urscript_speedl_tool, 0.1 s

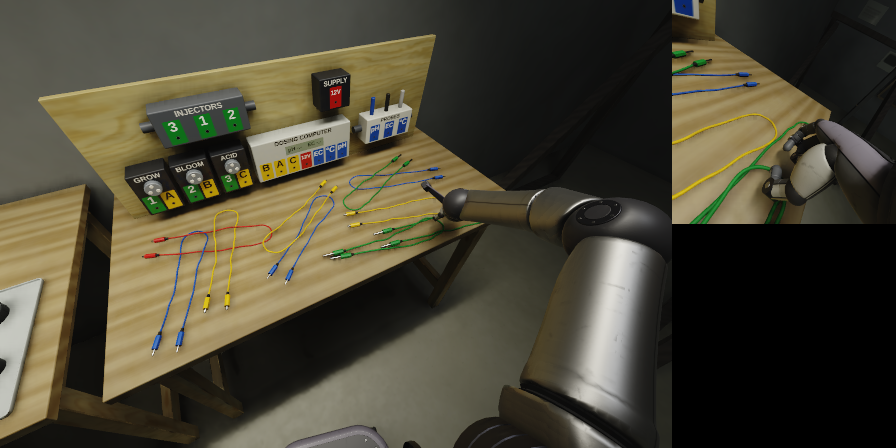R 308 567 546, -21 92 33, 84 0 54, 14, tips 14 21 91, 14 58 91, 5 37 62, -8 34 56. Base. Head -12 48. Camera 602, 0 74 67, 100 0 0

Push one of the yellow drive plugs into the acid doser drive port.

speedl(in_tool([0.111, 0.001, -0.107, -0.02, 0.50, -0.01]), a=5)
rq_move(214)
set_thumb([0.000, 0.000, 0.000])
set_index([0.000, 0.000, 0.000])
set_middle([0.000, 0.000, 0.000])
set_ring([0.000, 0.000, 0.000])
set_base([0.000, 0.000, 0.00])
set_head([0.00, 0.00])
